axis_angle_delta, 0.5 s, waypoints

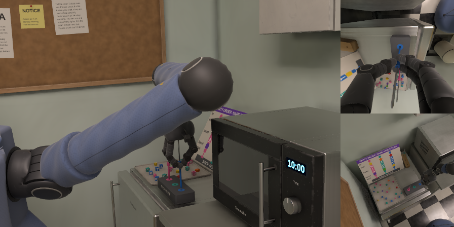R 382 -620 154, 30 0 -95, -28 96 -9, 1, tips 0 -13 176, 15 7 176, -15 14 179. Base. Camera -1040 -617 597, 98 2 -18, 1 -100 -5

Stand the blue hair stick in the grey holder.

position: 0.0 -0.1 -0.6; gripper: 0.0; thumb: 0.0 0.6 -0.3; index: 0.0 0.0 0.0; middle: 0.0 -0.9 -0.4
base: 0.0 0.0 0.0
